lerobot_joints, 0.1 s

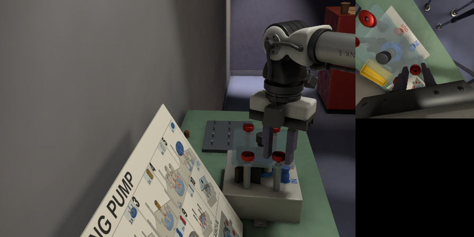R joints -82 108 77 130 68 88 68, 579 82 994, 0 0 -100, -89 45 0, 33. Torso joints 621. Base. Camera 645 715 1348, 19 -90 -40, -98 -18 -5
{"j1.pos": -82.4, "j2.pos": 108.0, "j3.pos": 77.5, "j4.pos": 130.2, "j5.pos": 68.5, "j6.pos": 87.7, "j7.pos": 67.7, "grip.pos": 30, "t1.pos": 620.6, "forward.pos": 0.0, "left.pos": 0.0, "turn_left.pos": 0.0}

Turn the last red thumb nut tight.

{"j1.pos": -82.6, "j2.pos": 108.9, "j3.pos": 77.9, "j4.pos": 130.1, "j5.pos": 67.9, "j6.pos": 86.9, "j7.pos": 40.1, "grip.pos": 30, "t1.pos": 620.8, "forward.pos": 0.2, "left.pos": 0.1, "turn_left.pos": 0.0}
